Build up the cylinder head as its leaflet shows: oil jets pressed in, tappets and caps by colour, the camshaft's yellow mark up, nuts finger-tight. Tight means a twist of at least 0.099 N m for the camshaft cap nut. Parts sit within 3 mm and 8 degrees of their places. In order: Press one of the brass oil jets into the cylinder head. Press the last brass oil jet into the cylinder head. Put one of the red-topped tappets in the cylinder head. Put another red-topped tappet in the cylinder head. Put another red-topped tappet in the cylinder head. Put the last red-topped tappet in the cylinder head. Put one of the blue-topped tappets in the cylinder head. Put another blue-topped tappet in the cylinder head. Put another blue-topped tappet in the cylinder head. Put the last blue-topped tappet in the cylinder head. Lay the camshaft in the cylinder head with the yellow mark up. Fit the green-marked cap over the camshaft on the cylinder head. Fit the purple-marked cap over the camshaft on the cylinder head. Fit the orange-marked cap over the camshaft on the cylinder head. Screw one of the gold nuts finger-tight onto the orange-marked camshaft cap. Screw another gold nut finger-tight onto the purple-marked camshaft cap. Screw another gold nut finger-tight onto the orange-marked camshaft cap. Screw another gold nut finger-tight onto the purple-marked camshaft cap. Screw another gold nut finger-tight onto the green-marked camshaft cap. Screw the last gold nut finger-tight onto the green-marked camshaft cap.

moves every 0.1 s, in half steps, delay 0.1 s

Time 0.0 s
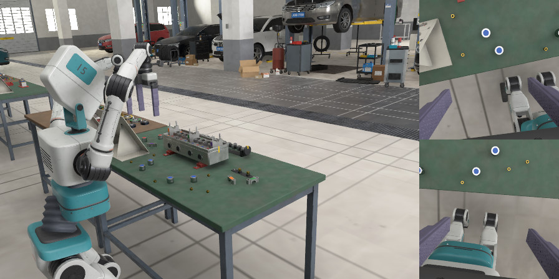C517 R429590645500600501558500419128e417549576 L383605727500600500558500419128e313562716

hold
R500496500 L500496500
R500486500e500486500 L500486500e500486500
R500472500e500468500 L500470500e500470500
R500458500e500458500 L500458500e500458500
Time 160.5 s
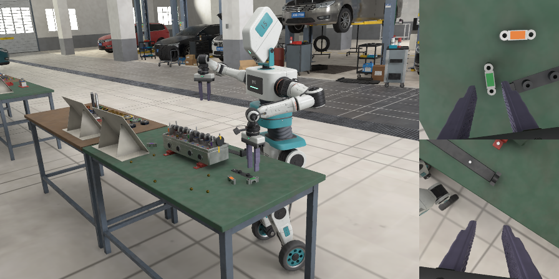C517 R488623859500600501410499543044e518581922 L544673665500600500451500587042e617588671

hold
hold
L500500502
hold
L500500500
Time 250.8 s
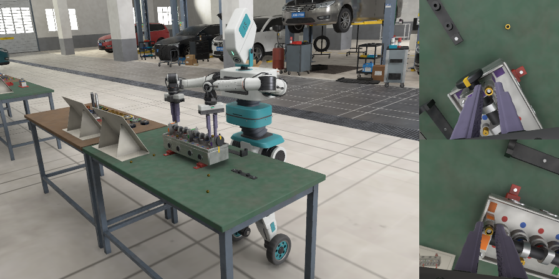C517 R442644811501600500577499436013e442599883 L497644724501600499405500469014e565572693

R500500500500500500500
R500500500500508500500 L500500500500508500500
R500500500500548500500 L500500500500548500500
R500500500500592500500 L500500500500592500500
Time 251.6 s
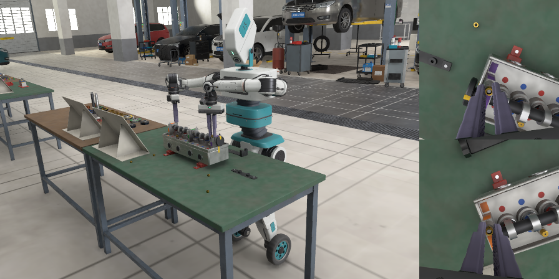C517 R442644811500600499497499400012e442598883 L497644724500600499417500556012e565575692

R500500502500616498500 L500500500500614500500e502506498
R500500502500616500500 L500500500500616500500
R500500502502614500500 L500500500500616500500
R500500502502614498500 L500500500500616500500
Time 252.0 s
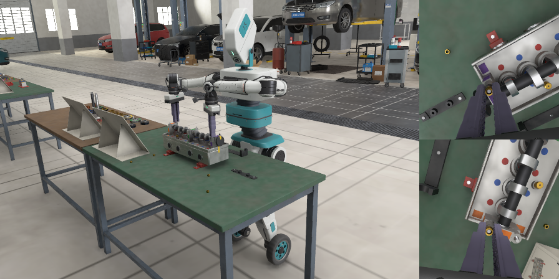C517 R442644811499600499422499438012e442599883 L497644724499600500489500599012e566578692

R500500502500616498500e500494500 L500500500500614500500e498506500
R500500502500616500500 L500500500500614500500
R501500504502616500500 L500500500500616500500
R501500504502614498500 L500500500500616500500e498506500
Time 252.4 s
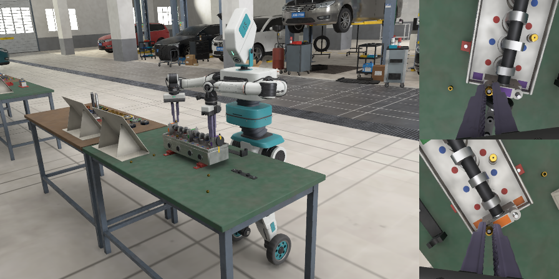C517 R441644810499600499405499531012e441598883 L497644724500600501577500564012e565580691

R501500504500614498500 L500500500500614500500
R502500502500616498500 L500500500500614500500
R502500502502616498500 L500500500500616500500e498508500
R502500502502614498500 L500500500500616500500
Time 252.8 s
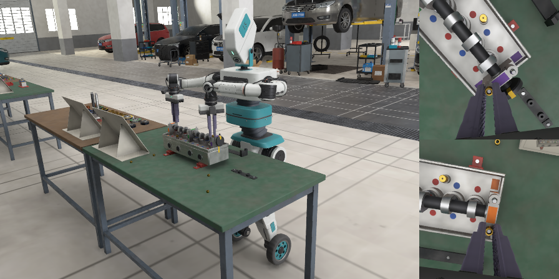C517 R441644811499600500453500588012e441598883 L497644724500600501600500494012e565581691

R504500503500614498500e500494500 L500500500500616500500
R504500503500616498500 L500500500500616502500
R504500503500616498500 L500500500500614502500e500502500
R504500501500614498500 L500500500500614500500
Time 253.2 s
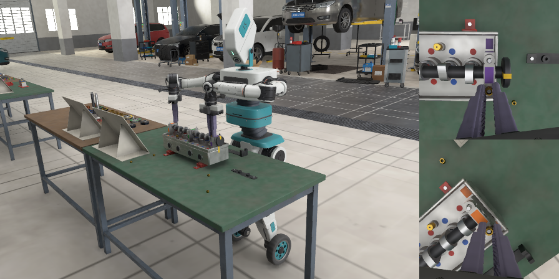C517 R441644811499600500537500593012e441598883 L497644724500600500559500419012e565583691

R504500501500614498500 L500500500500616500500
R502500500500606498500 L500500500500608500500e500500500
R502500500500566498500 L500500500500566500500
R502500500500524500500 L500500500500524500500
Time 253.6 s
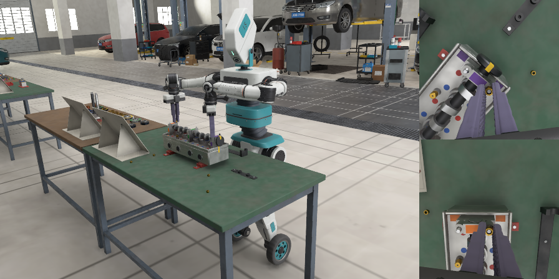C517 R441645811500600501592500539012e441598883 L497644724501600500483500401012e564583691

hold
hold
R502500500500500498510 L500500500500500500510
R502500500500500498509 L500500500500500500509
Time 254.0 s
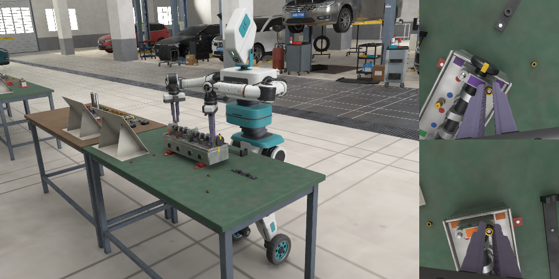C517 R441645811500600501594499534012e441598883 L497644724501600500478500402012e564583691

hold
R502500500500498500500
hold
hold
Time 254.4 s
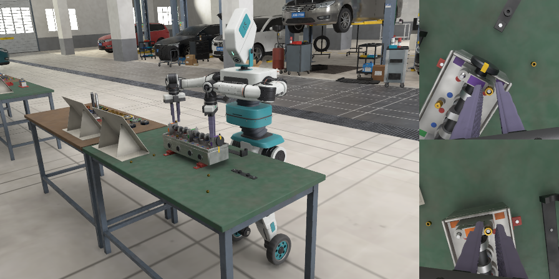C517 R442645811500600501594500535021e441598883 L497644724501600500479500402021e564583691

R500500500500492500500 L500500500500492500500
R500500500500452500500 L500500500500450500500
R500500500500408500500 L500500500500408500500
R500500500500388500500e500492502 L500500500500388500500
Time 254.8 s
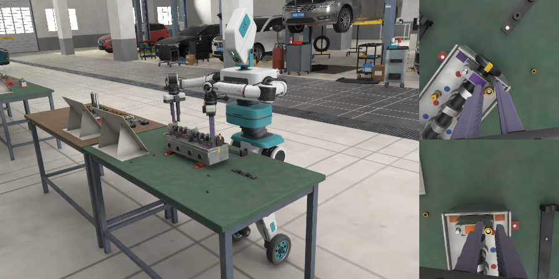C517 R442645811500600501576499565021e441598882 L497644724501600500514500401021e564583691

R500500500500386500500 L500500500500386500500
R500498500500386500500 L500500500500386500500e502490500
R500500500500384500500 L500500500500384500500
R500500500500384500500 L500500500500384500500
